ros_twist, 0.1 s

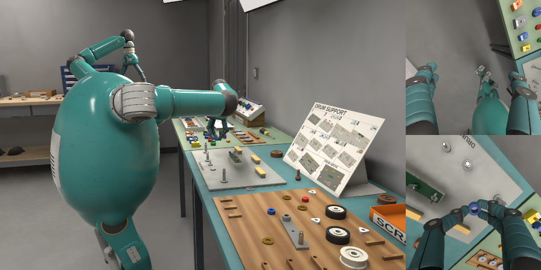R 484 59 101, -3 7 -100, -36 93 8, 13, tips 0 -15 144, 12 14 145, -12 15 145. L 250 542 348, 5 2 -100, 65 -76 2, 126, tips 0 75 145, 12 -74 147, -12 -74 147. Base. Camera -294 -1164 469, 48 84 -24, 86 -50 -2

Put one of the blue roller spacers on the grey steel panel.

right_twist: {linear: {x: -0.002, y: 0.214, z: -0.018}, angular: {x: 0.00, y: 0.01, z: -0.07}}
right_gripper: {position: 0.000}
right_thumb: {thumb_x: 0.000, thumb_y: 0.000, thumb_z: 0.000}
right_index: {index_x: 0.000, index_y: 0.000, index_z: 0.000}
right_middle: {middle_x: 0.000, middle_y: 0.000, middle_z: 0.000}
left_twist: {linear: {x: 0.000, y: 0.000, z: 0.000}, angular: {x: 0.00, y: 0.00, z: 0.00}}
left_gripper: {position: 0.126}
left_thumb: {thumb_x: 0.000, thumb_y: 0.000, thumb_z: 0.000}
left_index: {index_x: 0.000, index_y: 0.000, index_z: 0.000}
left_middle: {middle_x: 0.000, middle_y: 0.000, middle_z: 0.000}
cmd_vel: {linear: {x: 0.000, y: 0.000}, angular: {z: 0.00}}
